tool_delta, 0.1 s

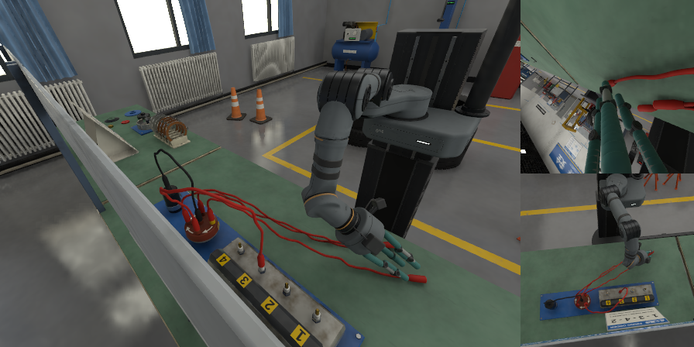R 335 569 360, 74 64 -21, -62 77 17, 32. Base. Camera 619, -4 57 82, 100 7 0

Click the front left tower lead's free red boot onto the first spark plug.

R500499517500500500500 B500500500
